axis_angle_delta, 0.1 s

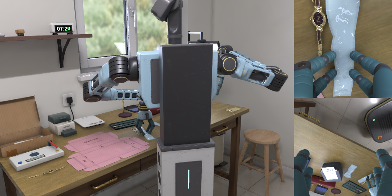R 363 -319 249, 17 14 -97, -87 49 -8, 112, tips 19 -66 131, 19 66 131, -19 66 131, -19 -66 131. L 379 97 15, 0 0 -100, 25 -97 0, 22, tips 19 19 131, 19 -19 131, -19 -19 131, -19 19 131. Base. Camera -1059 274 584, 96 -13 -25, -14 -99 -3

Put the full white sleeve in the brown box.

right position: 0.0 0.0 0.0; thumb: 0.0 0.0 0.0; index: 0.0 0.0 0.0; middle: 0.0 0.0 0.0; ring: 0.0 0.0 0.0
left position: 0.0 0.0 -0.4; rotation: -0.37 -0.93 -0.03 0.2; gripper: 2.2; thumb: 0.0 0.0 0.0; index: 0.0 0.0 0.0; middle: 0.0 0.0 0.0; ring: 0.0 0.0 0.0
